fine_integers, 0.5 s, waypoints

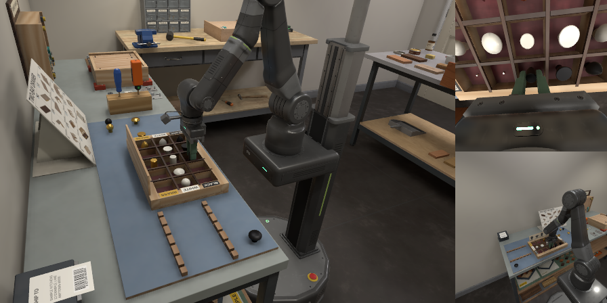R 437 -14 53, 1 1 -100, -2 -100 -1, 21. Base. Camera 781 896 660, -40 -75 -52, -90 44 6
43707,-1449,5294,-31352,295,-92,2084,0,0,0

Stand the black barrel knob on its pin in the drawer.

43760,-1446,5182,-31355,292,-89,3583,-4,19,1
